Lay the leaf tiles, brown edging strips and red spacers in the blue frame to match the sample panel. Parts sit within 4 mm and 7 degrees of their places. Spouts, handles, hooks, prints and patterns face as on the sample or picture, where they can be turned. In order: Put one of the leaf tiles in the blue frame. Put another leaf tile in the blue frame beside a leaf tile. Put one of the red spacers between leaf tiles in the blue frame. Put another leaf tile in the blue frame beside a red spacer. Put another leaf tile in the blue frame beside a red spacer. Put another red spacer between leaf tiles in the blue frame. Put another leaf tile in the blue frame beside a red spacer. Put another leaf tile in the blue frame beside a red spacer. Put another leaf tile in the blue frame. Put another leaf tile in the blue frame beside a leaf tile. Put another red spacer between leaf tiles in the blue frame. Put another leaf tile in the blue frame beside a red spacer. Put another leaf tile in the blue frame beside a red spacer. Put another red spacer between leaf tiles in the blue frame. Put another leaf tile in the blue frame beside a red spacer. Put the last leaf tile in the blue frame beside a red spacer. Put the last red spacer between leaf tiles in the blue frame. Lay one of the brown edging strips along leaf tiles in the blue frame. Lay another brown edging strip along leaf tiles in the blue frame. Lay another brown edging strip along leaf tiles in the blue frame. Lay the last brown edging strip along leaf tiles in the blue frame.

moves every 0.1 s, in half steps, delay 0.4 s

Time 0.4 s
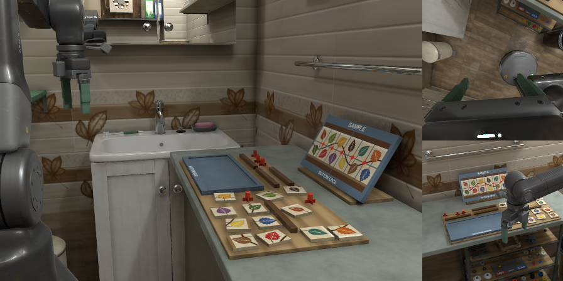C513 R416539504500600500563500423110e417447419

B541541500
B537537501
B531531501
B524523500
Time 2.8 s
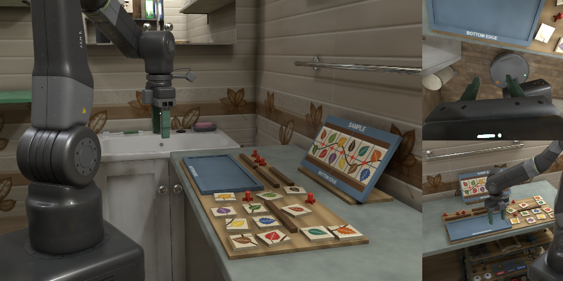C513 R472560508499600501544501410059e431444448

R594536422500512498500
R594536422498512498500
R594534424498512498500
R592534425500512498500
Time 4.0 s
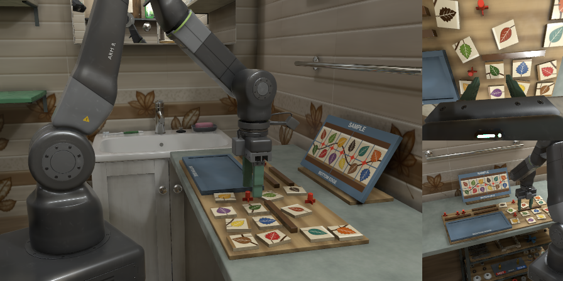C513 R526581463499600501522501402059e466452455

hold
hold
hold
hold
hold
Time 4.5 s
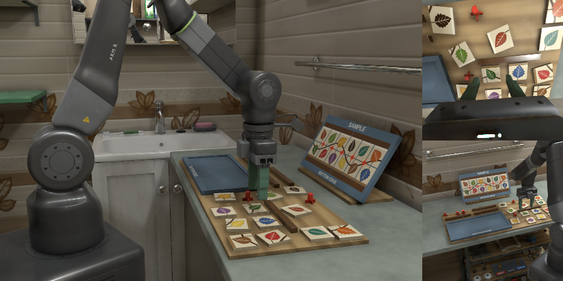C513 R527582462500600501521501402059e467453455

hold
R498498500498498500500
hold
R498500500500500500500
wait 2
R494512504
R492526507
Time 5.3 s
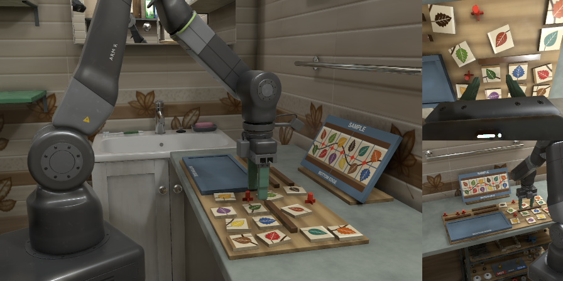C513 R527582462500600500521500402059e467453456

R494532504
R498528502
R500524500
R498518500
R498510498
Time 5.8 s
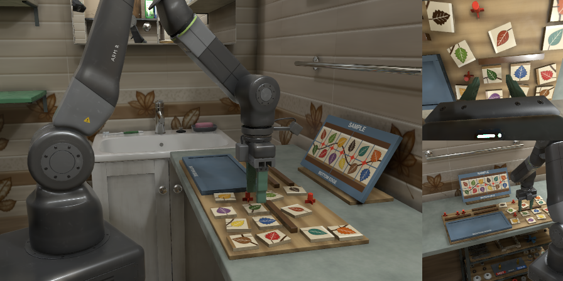C513 R526585463500600500521500402059e470454457

R498504500500498500489
R498500500
hold
hold
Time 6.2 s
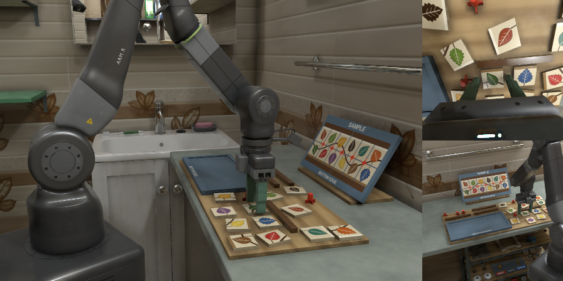C513 R526591463500600500521500402059e473456459

hold
hold
hold
R498490500
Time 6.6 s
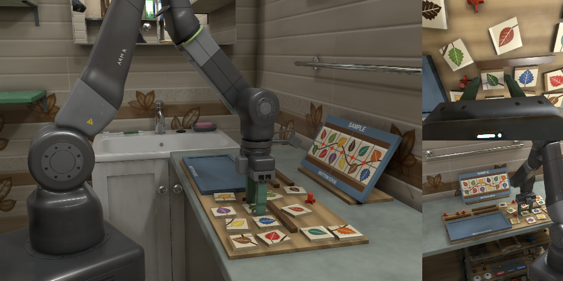C513 R526591463500600500522500403050e473456459

R498478500
R498464502
R496458506500494500500
R492456521500482500500
R485462537500466500500
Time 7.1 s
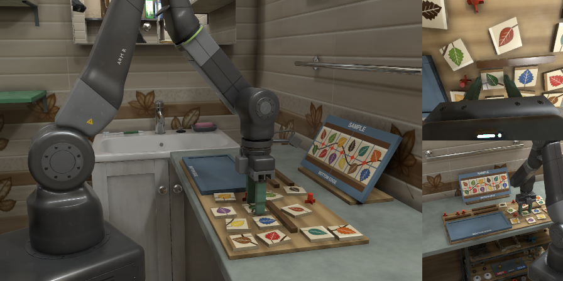C513 R526589463500600500522500403050e472455458

R478474556500450500500
R473488570500438500500
R472496578500430500500
R470498581502428500500
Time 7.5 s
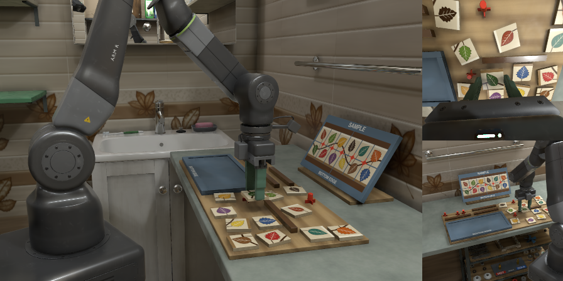C513 R525581467500600500532500405050e464452457

R470498581502428500500
R472498580500428500500
R472498580500428500500
R470500581502428500500
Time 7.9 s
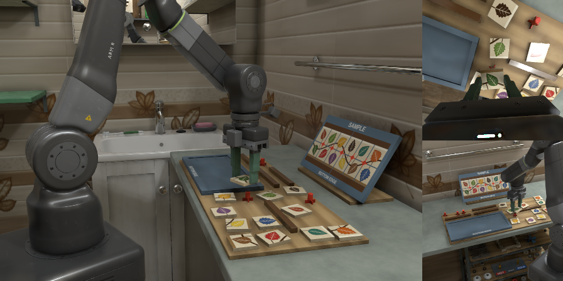C513 R519578482500600499573500431050e460451463

R470500581502428500500
R470498579500428500500
R472498578500428500500
R472498580500428502500
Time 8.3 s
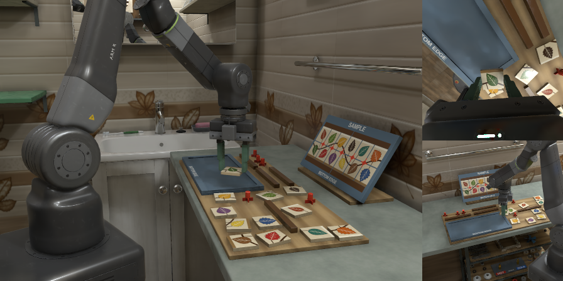C513 R513578501500600500598500480050e457453470

R470498581502428502500
R470498581502428500500
R470498579502428500500
R472498578502428500500
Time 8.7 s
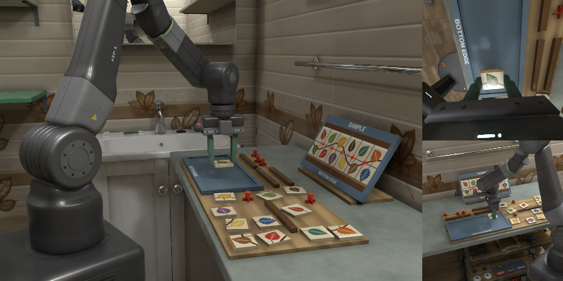C513 R507578519500600499594500535050e455455478

R472500578500428500500
R472500578500428500500
R472502578502428500500
R472506576502430500500
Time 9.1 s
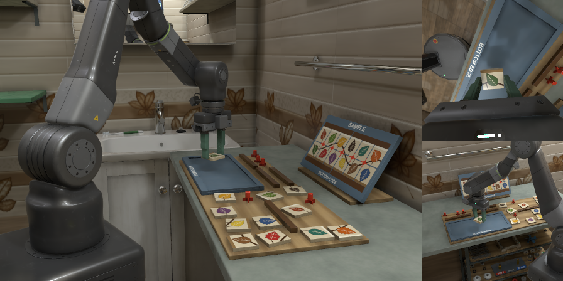C513 R501578537500600500561500579050e453458487

R475510566502440500500
R482512550500452500500
R488510529500470500500
R495508514502486500500
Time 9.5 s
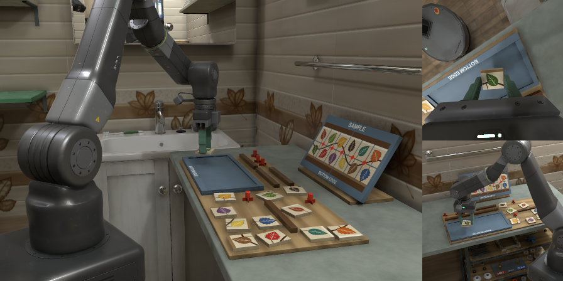C513 R494579555500600500510500599050e451464497

R498502504
hold
hold
hold
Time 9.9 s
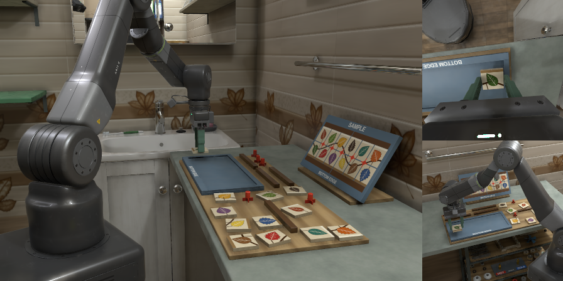C513 R491582565500600499479501598050e451467503

hold
R502498494
hold
hold
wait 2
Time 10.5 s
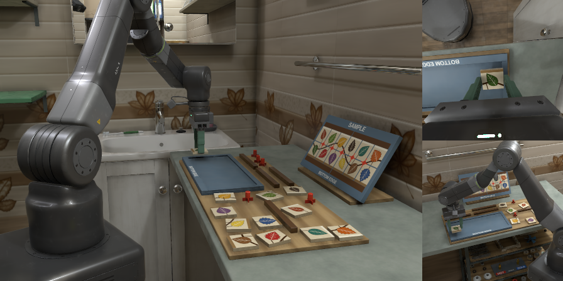C513 R491582565500600500479500598050e451467502

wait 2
R500510498
R500522498
R500524498
R500520500
R500514500
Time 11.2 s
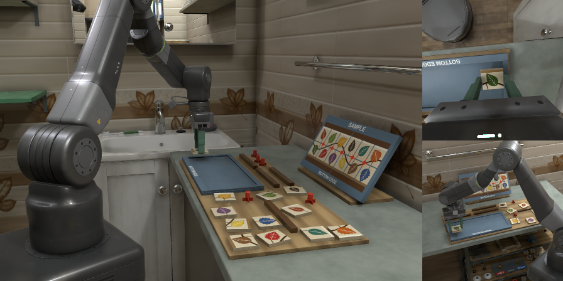C513 R491583565500600500479500598050e451468503

R498508500
R498504500
R500502500500500502504
hold
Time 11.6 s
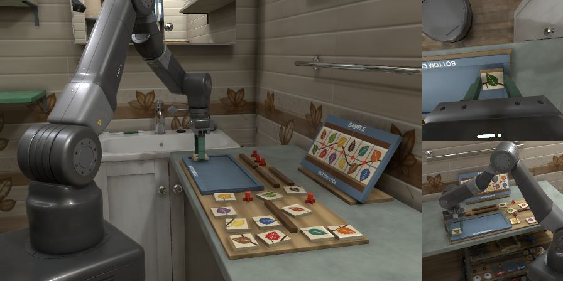C513 R491588565500600500479500598050e452470505

R500498498500500500500
hold
hold
R500498498
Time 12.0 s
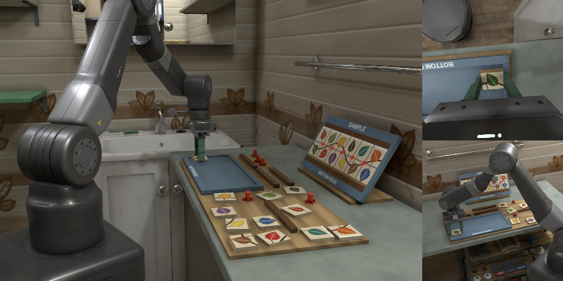C513 R491589565499600500479500598051e452470506

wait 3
R500492498
R500482498
R502472494
R503466490500506500500
R512464475500520500500
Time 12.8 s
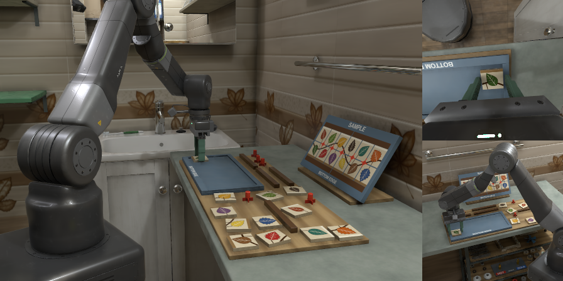C513 R491588566500600500479500598054e452470506

R525470454500534500506
R537480433500550500500
R544490416500562500500
R549494408500568500500
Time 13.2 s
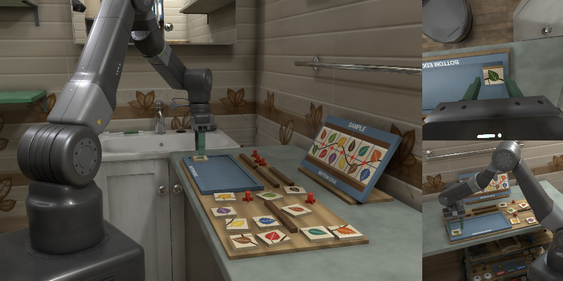C513 R492582563500600500485500599054e451467502

R549498406500572500500
R549500406500572500500
R549498406498572500500
R551498404498572500500
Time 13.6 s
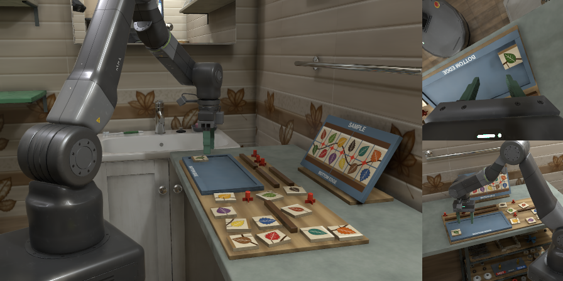C513 R502579546500600500529500596060e455461492

R551498404498572498500
R549498406500572498500
R549498408500572500500
R549500406498572500500
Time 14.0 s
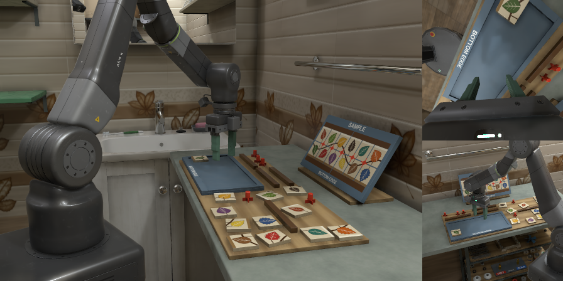C513 R513579526499600500576500565060e460458482

R549500406498572500500
R549498406500572500500
R549498406500572500500
R549498406498572498500
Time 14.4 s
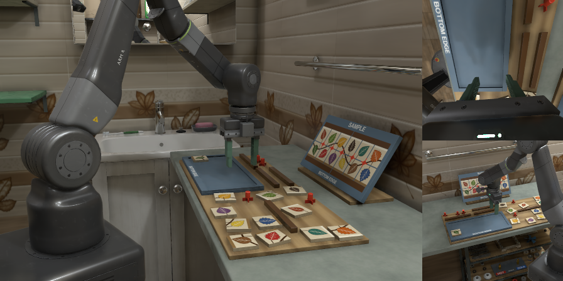C513 R524579505499600500599500515060e465456473

R549500408498572498500
R547506408498572500500
R547512410500568500500
R540518423500560500500
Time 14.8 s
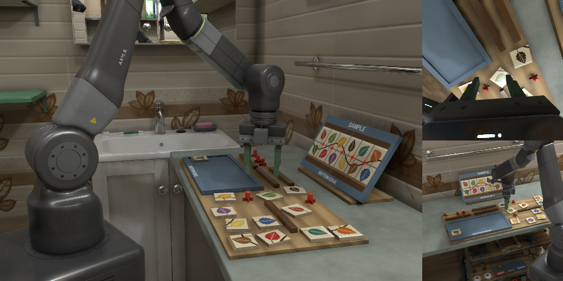C513 R535579484500600500592501460060e471456465

R531520439498548500500
R519518462498530498500
R507514481500514498500
R500506494
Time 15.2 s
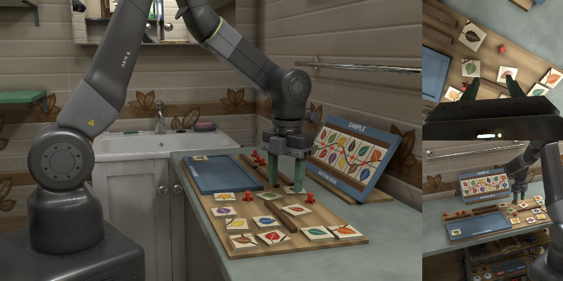C513 R546582465499600501560501420060e479459458

hold
hold
hold
hold
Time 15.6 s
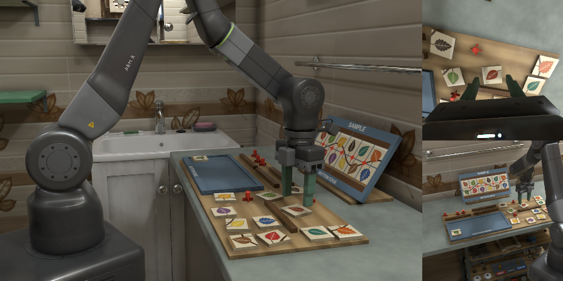C513 R549585460500600501548501412060e483461456

R496498502
hold
R496500502
hold
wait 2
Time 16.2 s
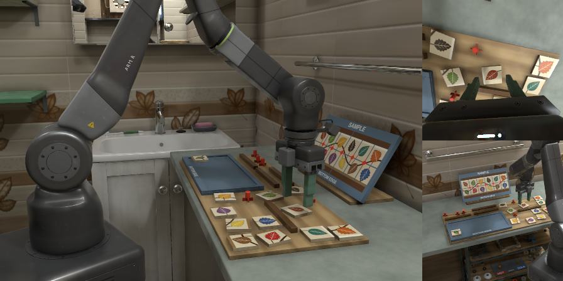C513 R549585460500600500548500412060e483461457

R498510500
R498522500
R498524500
R498518498
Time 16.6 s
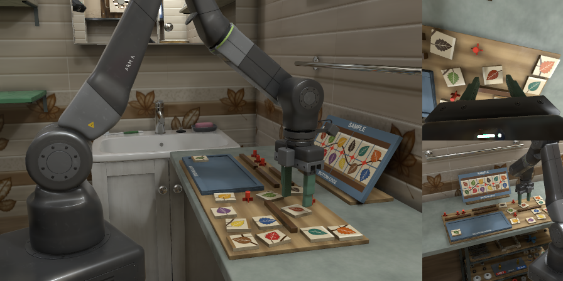C513 R549585460500600500548500412060e483461457

R498510498
R498504500500500500489
hold
hold
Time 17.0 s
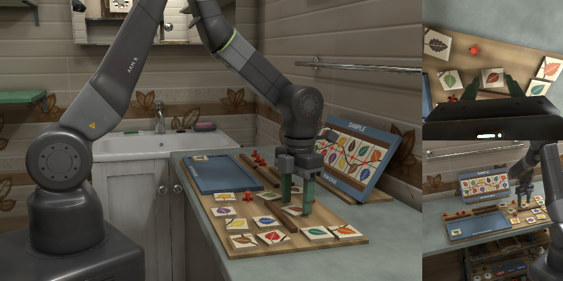C513 R548590460500600500548500412060e486463458

hold
R498496500
R498488500
R498478500
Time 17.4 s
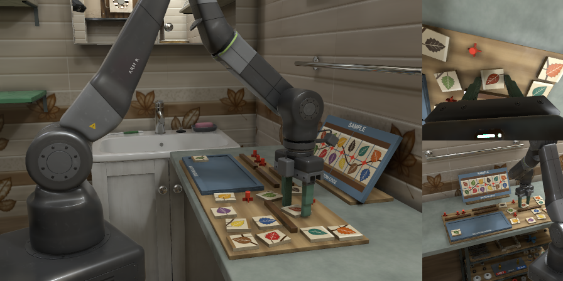C513 R548591460500600500548500412050e486463458

R496466502500502500500
R493456509500506500500
R486456531500516500500
R476462556500526500500
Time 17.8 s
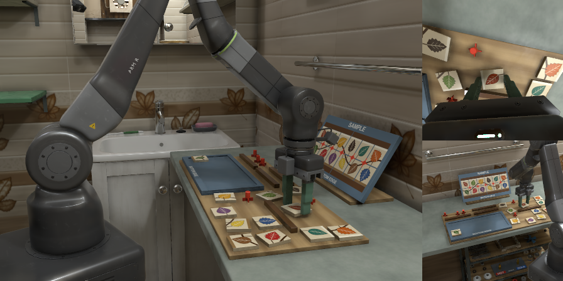C513 R549589460500600500548500412050e485462457

R466474583500540500500
R458486602500550500500
R455494614500556500500
R453498616500558500500
